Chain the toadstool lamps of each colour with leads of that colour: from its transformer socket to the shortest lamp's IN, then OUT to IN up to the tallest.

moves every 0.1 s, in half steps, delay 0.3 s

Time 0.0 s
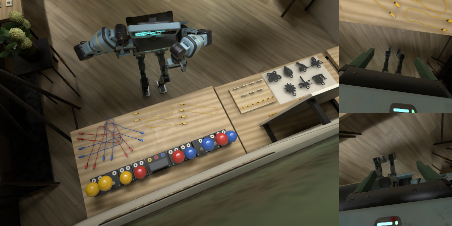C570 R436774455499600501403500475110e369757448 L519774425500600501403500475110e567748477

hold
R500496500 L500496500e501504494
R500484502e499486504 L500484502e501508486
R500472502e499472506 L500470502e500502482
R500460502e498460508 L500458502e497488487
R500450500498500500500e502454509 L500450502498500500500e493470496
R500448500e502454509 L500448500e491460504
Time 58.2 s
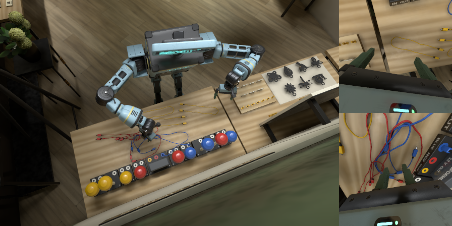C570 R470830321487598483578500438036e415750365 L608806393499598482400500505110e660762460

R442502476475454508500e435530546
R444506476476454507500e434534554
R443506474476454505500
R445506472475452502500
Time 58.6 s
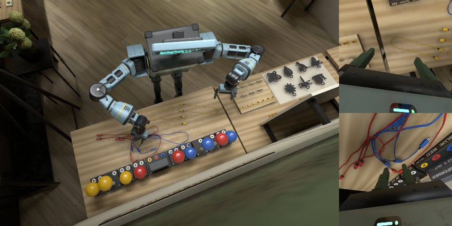C570 R458831315488592463595500469036e403754373 L607806393499598482400500505110e659762460

R447510473476452498500
R449516471476454496500
R457524467474454496500
R469532466477456494500
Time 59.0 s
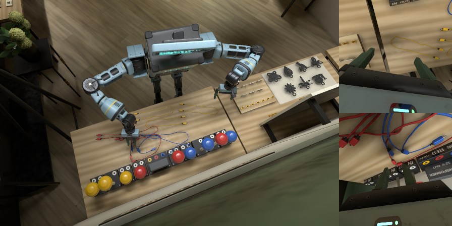C570 R446832310503583445600500505036e389761386 L608806393499598482400500505110e660762460

R486534472481464493500
R501530478485472494500
R506522485493484496500
R504514491
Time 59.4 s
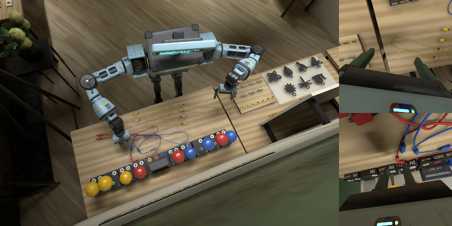C570 R437838303526572436592500538036e382767396 L607806393499598482400500505110e660762460

R503506497
R502502499
R500502498500500500500
hold
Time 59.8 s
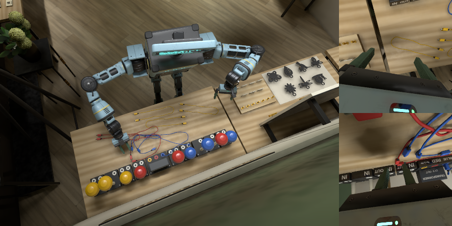C570 R438843300535569436588500547036e383767393 L608806393499598482400500505110e660762460

R500500500
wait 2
R506502493500508500492
R512504486500518500500
R517510479500526502500
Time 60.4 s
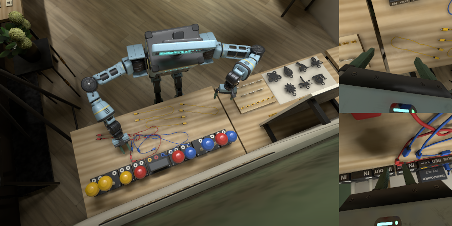C570 R438843300535568436588500547036e383767393 L608806393499598482400500505110e660762460

R520516478500530502500
R519514480498528500500
R512510482498522500500
R508516483
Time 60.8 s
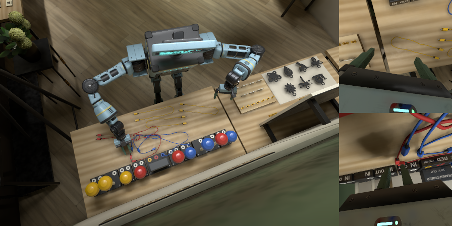C570 R440844297526569432593500537028e385770390 L607806393499598482400500505110e660762460

R505524481
R504524484
R502518490
R501512496
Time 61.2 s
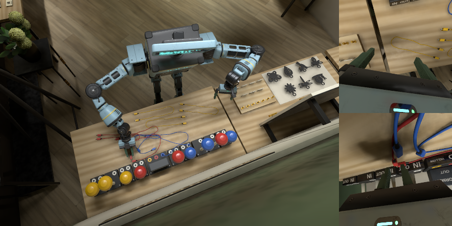C570 R444847293515568428598501522028e390773384 L608806393499598482400500505110e660762460

R500508500
hold
hold
R500502500
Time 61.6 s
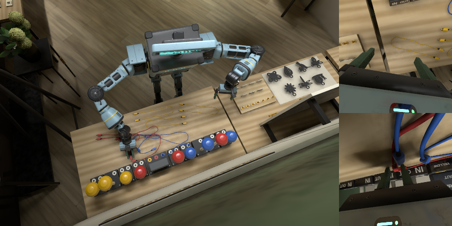C570 R444852290516568428598501522028e392775381 L608806393499598482400500505110e660762460

R500500500500500500472
hold
hold
hold
R500496500
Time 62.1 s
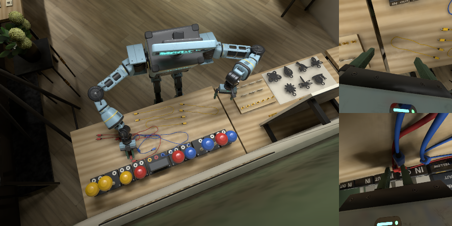C570 R444852290516568428598500522021e392775381 L608806393499598482400500505110e660762460

R500482502
R498462501502502500500
R495428505504506499500
R489398510506510499500
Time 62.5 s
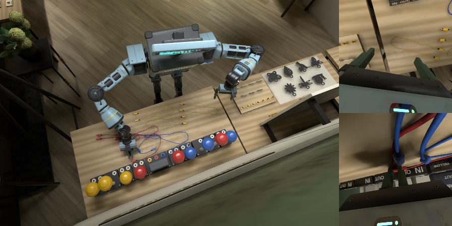C570 R444851291516568428598501522013e392775381 L608806393499598482400500505110e660762460

R482382516512518501500
R476380523518526502500
R473384526524532502500
R471392526529540501500
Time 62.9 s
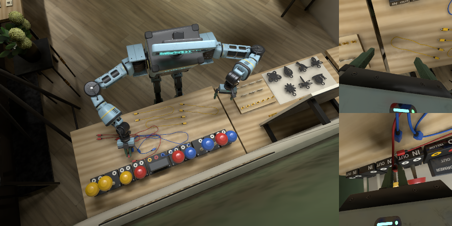C570 R442833292511570430599500515013e389769385 L608806393499598482400500505110e660762460

R471406526530544497500
R474416524530544495500e524458477
R476426521530544493500e526454477
R477430517529546491500e528460476
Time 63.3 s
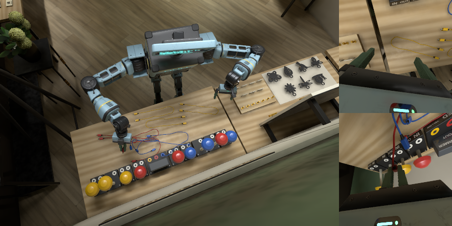C570 R436809298494582443599500489013e387761387 L608806393499598482400500505110e660762460

R479438518528546488500
R482438516526544486500
R484442517527544484500
R484446515525544483500
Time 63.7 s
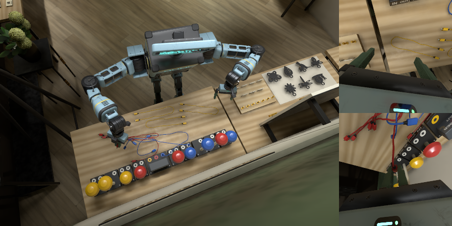C570 R431793302484593466590500457013e392752383 L608806393499598482400500505110e660762460

R487446513521542480500
R487448513520542478500
R487452511518544478500
R487452509516544477500
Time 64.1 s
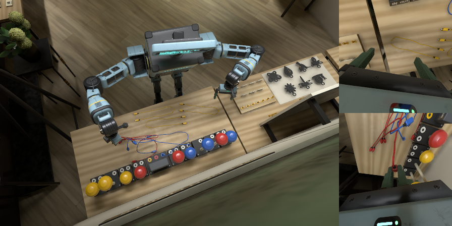C570 R427780306489599490570500429013e398747379 L608806393499598482400500505110e660762460

R489452510512542474500e508482500
R491452510511544472500e503484505
R492454508509544471500e501488506
R492456506507542473500
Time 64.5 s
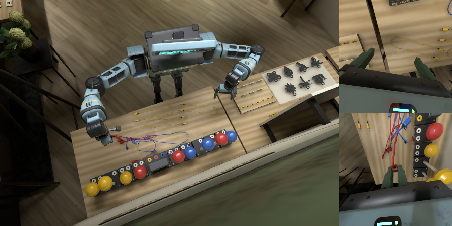C570 R425769308506600503543500410013e402743376 L608806393499598482400500505110e660762460

R492454506503542472500
R492454506501544469500
R492454506499544469500
R495456505497542470500
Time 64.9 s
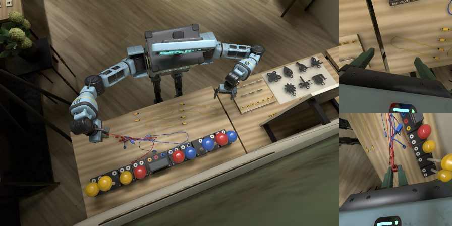C570 R423759310529596503511500401013e402740377 L608806393499598482400500505110e660762460

R497456503494542472500
R495454503492544471500
R495452503489544471500
R495452503486542472500
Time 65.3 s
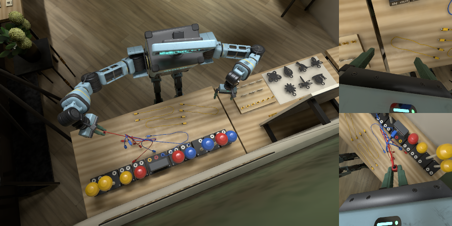C570 R422749311548587489478500403013e397741382 L608806393499598482400500505110e660762460

R495450503484544473500
R498452501483544475500e466532537
R498450501480544479500e475534529
R496448501478544480500
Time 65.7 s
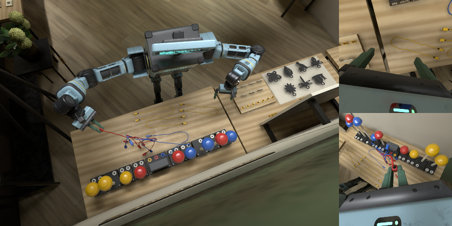C570 R421739311557574464447500415013e388746391 L607806393499598482400500505110e660762460

R498446501476544480500
R498438501476542482500
R498438501477542486500
R498434500476540488500
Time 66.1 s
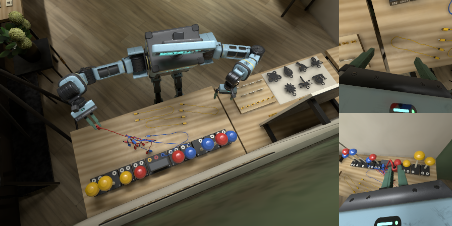C570 R421728311551557435421499438013e382753398 L608806393499598482400500505110e660763459

R498430500478534490500
R498432501483526494500
R498448501491516496500e511488482
R500468500495508497500e511492480
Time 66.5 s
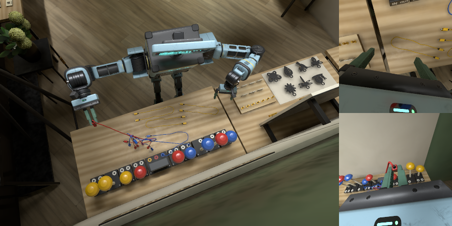C570 R420713311532538413406499465013e380754402 L608806393499598482400500505110e660763459

R499486498
R498498500500500500500
R500498502
hold
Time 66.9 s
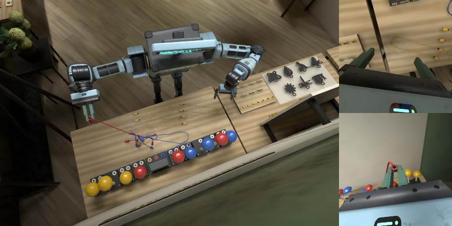C570 R420704312523532408403500475013e382751398 L607806393499598482400500505110e659762460

hold
hold
hold
R500500500
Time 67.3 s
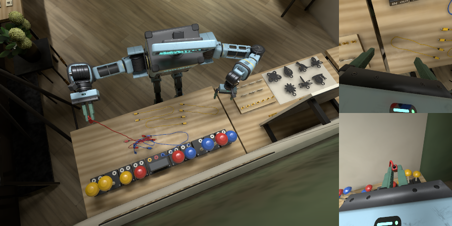C570 R420703312524532408403500475013e382750398 L607806393499598482400500505110e660762460

hold
hold
hold
hold
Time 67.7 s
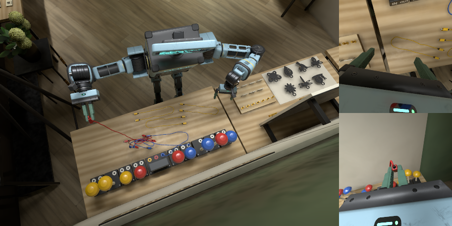C570 R420703312524532408403500475013e382750398 L608806393499598482400500505110e659762460

hold
hold
hold
hold
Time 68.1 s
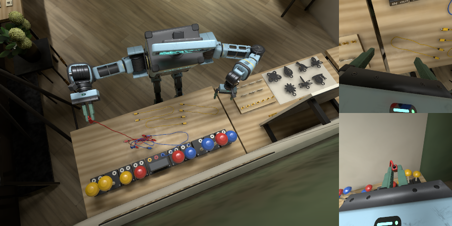C570 R420703312524532408403500475013e382751398 L608806393499598482400500505110e660762460

hold
hold
hold
hold
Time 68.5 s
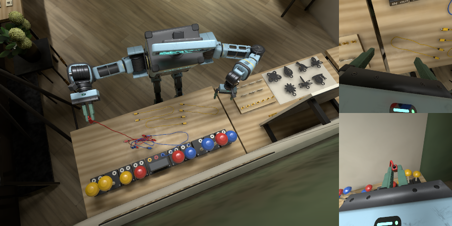C570 R420703312524532408403500475013e382751398 L608806393499598482400500505110e660762460

hold
hold
hold
R503492503501500494500
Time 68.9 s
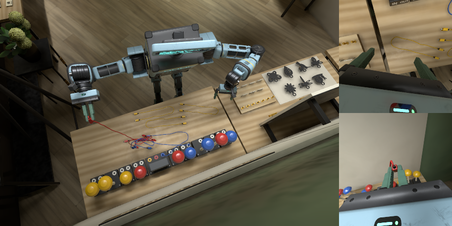C570 R420703312524532408403500475013e382751398 L608806393499598482400500505110e660762460

R507482506506500485500
R512468511509498473500
R517458516511498462500
R520450519513500456500
R520448519513500454500e522478477
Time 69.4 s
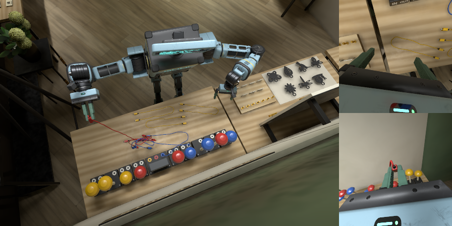C570 R421702312525532409403506475013e383749397 L607806393499598482400500505110e659762460

R520446519513498454500
R521448517513498454500
R520446519513498454500
R520446521513498454500
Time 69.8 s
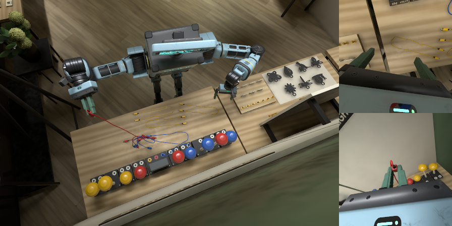C570 R425691316536531412411538477013e387744393 L608806393499598482400500505110e660762460

R520444521514498452500e523478483
R520444519514500452500
R519446517513500454500
R518446519513498454500
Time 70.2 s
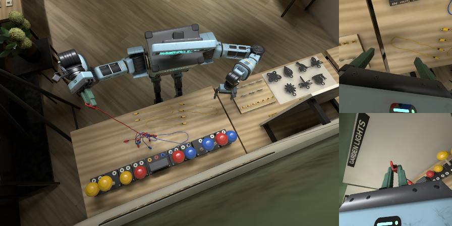C570 R429680320548526416430569482013e392739390 L608806393499598482400500505110e660762460

R518446519513498456500
R516446518511498455500
R515454516509500461500
R511464513507500471500e517488490
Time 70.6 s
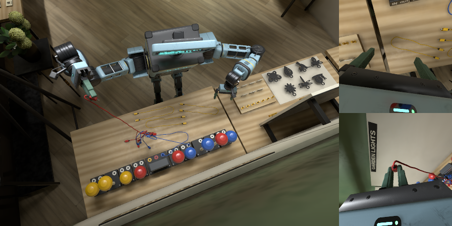C570 R434668324556517419460591491013e397734387 L608806393499598482400500505110e660762460

R506474508505500481500
R503486503503500488500
R501492502501500494500
hold
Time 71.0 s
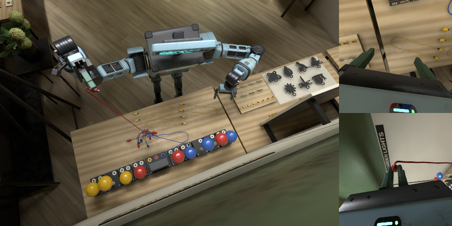C570 R437657328560506420487599499013e400730385 L608806393499598482400500505110e660762460

hold
hold
hold
hold
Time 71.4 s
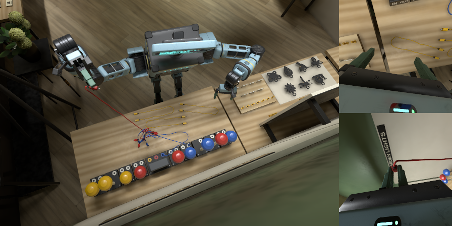C570 R438656328560505420493600501013e401729385 L607806393499598482400500505110e660762460

hold
hold
hold
hold
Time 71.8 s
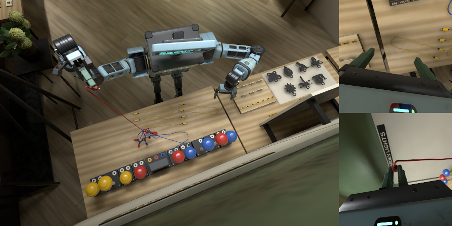C570 R438656328560505420493600501013e401729385 L608806393499598482400500505110e660762460

hold
hold
hold
hold
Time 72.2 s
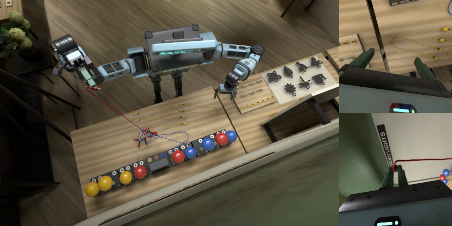C570 R438656328560505420493600501013e401729385 L608806393499598482400500505110e660762460

hold
hold
hold
hold
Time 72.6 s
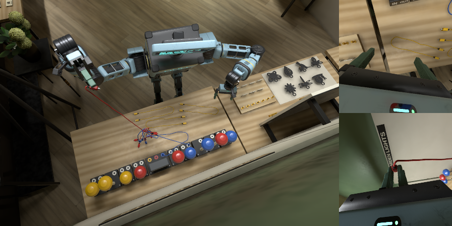C570 R438656328560505420493600501013e401729385 L608806393499598482400500505110e660762460

hold
hold
hold
hold
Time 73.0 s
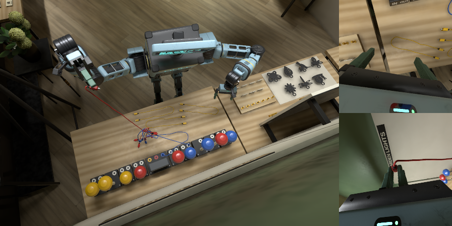C570 R438656328560505420493600501013e401729385 L608806393499598482400500505110e660762460

hold
hold
hold
hold
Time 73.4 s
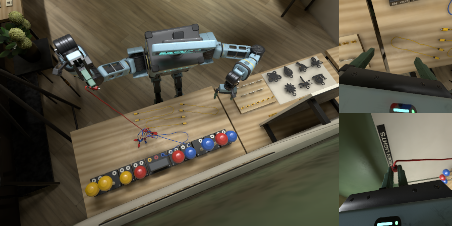C570 R438656328560505420493600501013e401729385 L608806393499598482400500505110e660762460

hold
hold
hold
R503500503 B500498500
R507500504 B500496500
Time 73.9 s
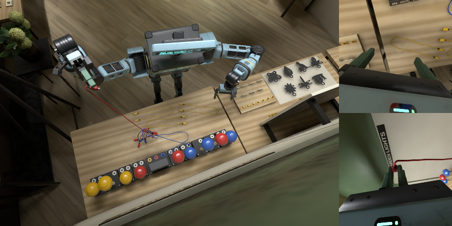C570 R438656328560505420493600501013e401729385 L608806393499598482400500505110e660762460

R507500504 B501495500
R509500506 B501494500
R515498506 B501492500
R519498509 B502490500
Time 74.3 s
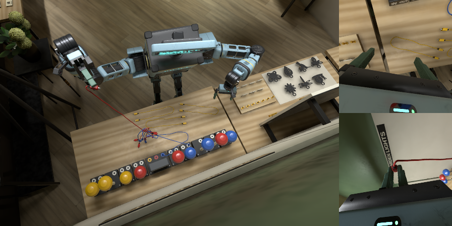C570 R438656328560505420493600500013e400730385 L607806392499598482400500505110e659762459

R516500510 B502489500
R519502509 B502488500
R524500510 B502487500
R524498510 B502487500
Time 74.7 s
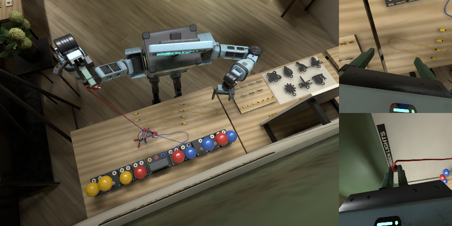C570 R438655329560505420493600501013e398729383 L603806391499598482400500505110e656762458

R526500510 B502486500
R526500512 B503485500
R528500513 B503484500
R528500511 B503484500
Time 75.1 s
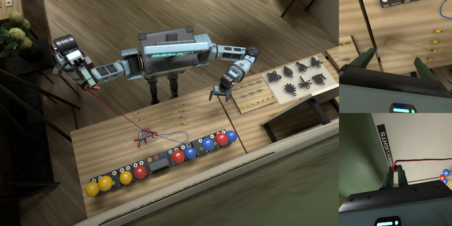C570 R438656328560505420493600501013e393729380 L598806388499598482400500505110e650762456

R530500513 B503484500
R529498515 B502484500
R530498513 B502484500
R528500513 B503485500
